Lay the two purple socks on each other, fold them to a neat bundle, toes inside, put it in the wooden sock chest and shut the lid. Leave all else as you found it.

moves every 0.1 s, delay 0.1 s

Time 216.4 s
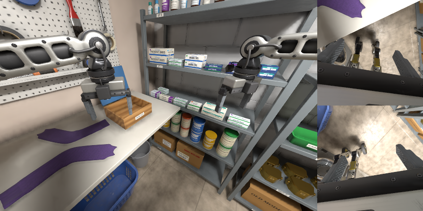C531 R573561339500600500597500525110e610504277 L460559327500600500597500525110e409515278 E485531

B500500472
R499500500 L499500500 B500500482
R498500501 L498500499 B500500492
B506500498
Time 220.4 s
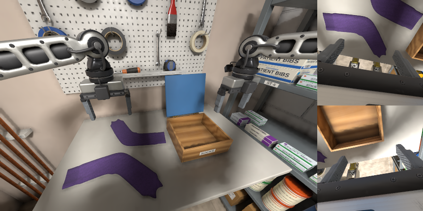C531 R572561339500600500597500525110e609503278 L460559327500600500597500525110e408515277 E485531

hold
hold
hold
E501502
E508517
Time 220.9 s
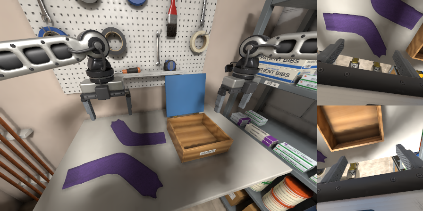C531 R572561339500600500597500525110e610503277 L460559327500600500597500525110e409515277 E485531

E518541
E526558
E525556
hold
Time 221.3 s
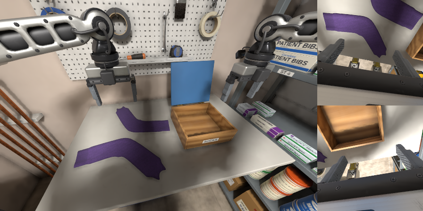C539 R579558335500600500598500519110e613500271 L466556330500600500598500519110e412512283 E488539

hold
hold
hold
hold
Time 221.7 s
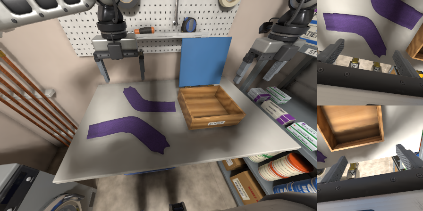C546 R585555332500600500599500513110e615498266 L472553332500600500599500513110e415510289 E492546

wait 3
R501500499
R503500497500502500500
R505500495500504500500
R507501494500505501500
R509501492500505501500e506504490
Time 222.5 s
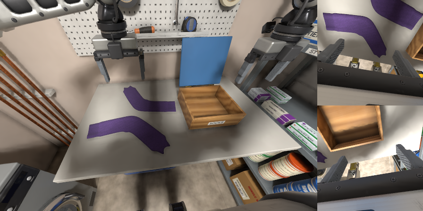C546 R586555330500600500599500510110e616499265 L472553332500600500599500513110e415510289 E492546

R510502490500506501500e507504488
R510503488500508501500e508507487
R510505487499509502500e509510486
R508506485499509503500e510513486
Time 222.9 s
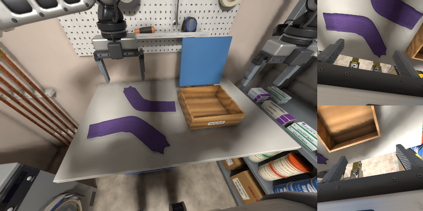C546 R590556326498600500600502500110e619501259 L472553332500600500599500513110e415510289 E492546

R506507485499509503500e510515486
R503509485499509503500e510518487
R500511485498509504500e509520489
R496513485498508505500
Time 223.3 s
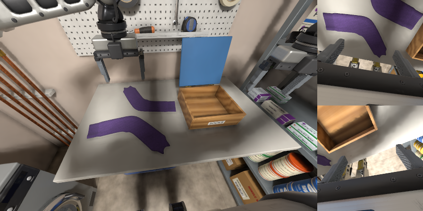C546 R593559320494600500599506486110e624508253 L472553332500600500599500513110e415510289 E492546

R492513486498507505500e508525492
R487513488498505504500e506524497
R483513489497504504500e504524502
R479512491498503504500e503526505
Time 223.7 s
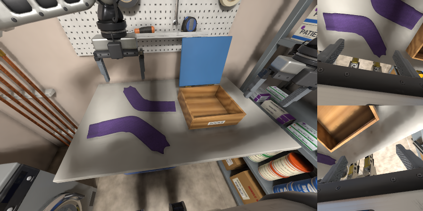C546 R589565314486599498596513476110e627519250 L472553332500600500599500513110e415510289 E492546

R476510492498502504500e502527509
R473508493499500503500e500525512
R472506494499499502500e499524515
R471504495500498501500e496520518 Le500500500
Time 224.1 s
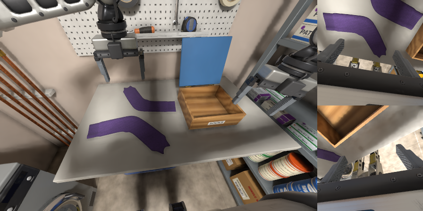C546 R579569310481598496595517473110e628530253 L472553332500600500599500513110e415510289 E492546

R471502496501497500500e495515520
R471500496501496499500e494511522
R473499496502496498500e492507523
R475497496503496497500e491504523
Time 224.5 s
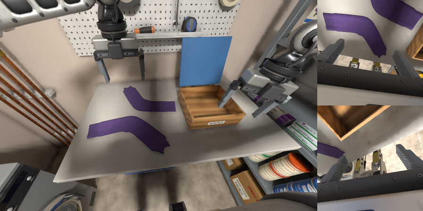C546 R566571308481598496596518477110e625537262 L472553332500600500599500513110e415510289 E492546

R477496495503496496500e490501523
R480496496504496496500e490499521
R483496497504496496500e492496518
R486496496504496495500e492495517
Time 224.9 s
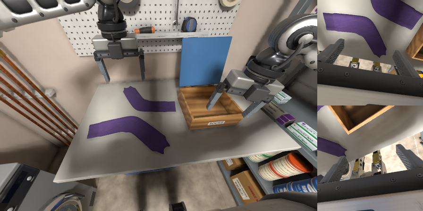C546 R556569307487599500598513483110e621538272 L472553332500600500599500513110e415510289 E492546

R488495496504497495500e490494517
R490496497504498496500e491493514
R493497498504498496500e494492510
R495497499503498497500e495494508
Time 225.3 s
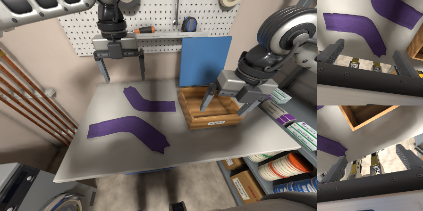C546 R550567305494600506599506488110e618535279 L472553332500600500599500513110e415510289 E492546

R496498499502498498500e496495506
R497499499502499498500
hold
hold
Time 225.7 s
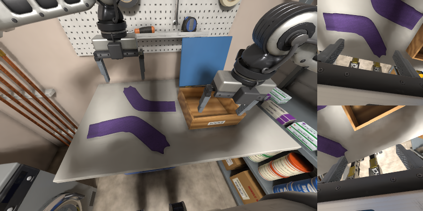C546 R548566305499600510600502491110e616533282 L472553332500600500599500513110e415510289 E492546

hold
R500500499500500500460 L503503501500495499460
R500499499500500500460 L506507503501488498460
R500499500500500500460 L511512506501479497460
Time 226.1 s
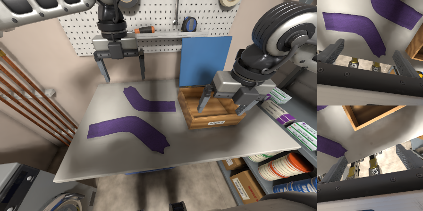C546 R548566304499599510600502491108e616533282 L472554333501600500599499516102e415510290 E492546

R500500500500500500473 L515517509502471496460
L518520510502465495460
L519521510501463494487
L519521511500462493500
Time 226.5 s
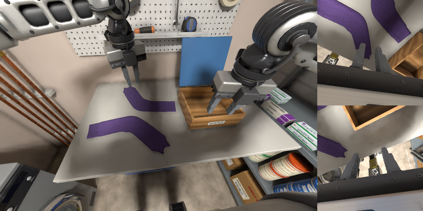C546 R548566304499599510600502491050e615533282 L479561336506600504584493555023e418513291 E492546

L520520511500461493500
L520521511499462493500e510506505
L520521511499462492500
L519521511498462491500
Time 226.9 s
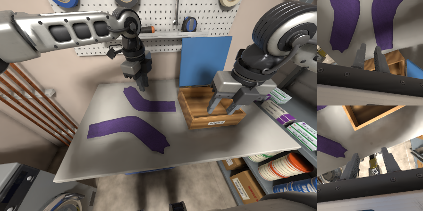C546 R548566304499599510600502491050e616533282 L487570341512599508539488591020e422516294 E492546

L519521510497463491500
L519521511497463491500
L520521510496463490500
L520521511495463489500
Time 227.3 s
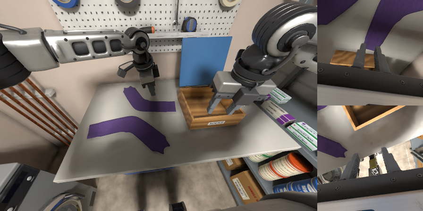C546 R548566304499599510600502491050e616533282 L496580345519597513482491598020e427521296 E492546

L520521511495463489500
L519521511494463489500
L519521510493463488500
L520521510493464488500
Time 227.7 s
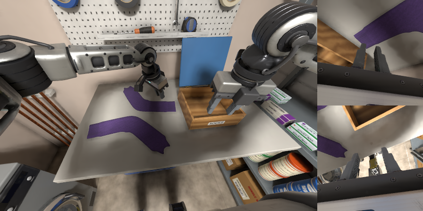C546 R548566304499599510600502491050e616533282 L505589350526595517432506573020e433527298 E492546

L519521511492465488500
L519520510492466488500e516512502
L517518509492469489500e514509500
L512513506494478491500
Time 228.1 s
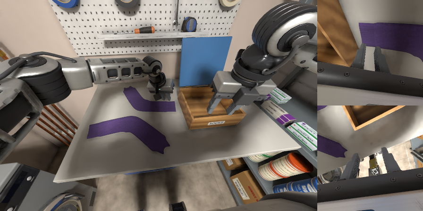C546 R548566304499599510600502491050e616533282 L513598354533592522407527526020e439533299 E492546

L507508504497486494500
R500500500 L503504502498493497500
hold
hold
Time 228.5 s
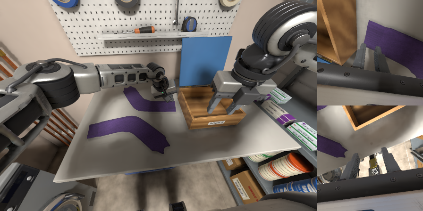C546 R548566304499599510600502491050e616533282 L517602356536590524407537501020e443536299 E492546

L500500500
L501501501
L505505501501500501500
L509511501
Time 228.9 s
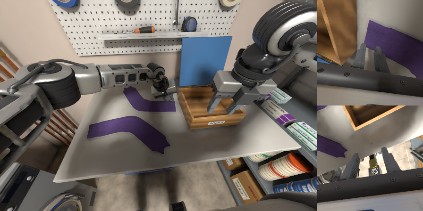C546 R548566304499599510600502491050e616533282 L517603357536590524407537501020e443536299 E492546

L511517501
L510520502
L507520501
L502517500
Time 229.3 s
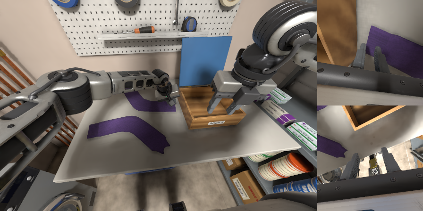C546 R548566304499599510600502491050e616533282 L522610357535590524407536502020e449541299 E492546

L500509500
hold
hold
L495505500500500505510
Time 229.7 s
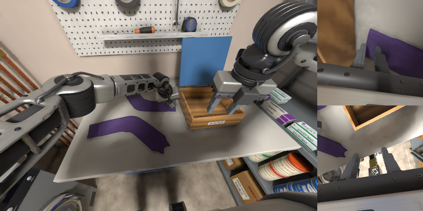C546 R548566304499599510600502491050e616533282 L522612358536590525407536502020e450543299 E492546

L491505500500500510522
L487507500500500513500
L486508500499499513510
L485508500499499514500
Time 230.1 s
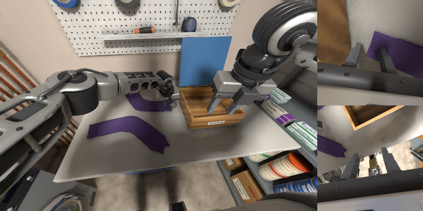C546 R548566304499599510600502491050e615533282 L519612358523594526403523502050e453541299 E492546

L483509500499500515500
L481508500500500515500
L480507500500500514488
L482506500500500510500
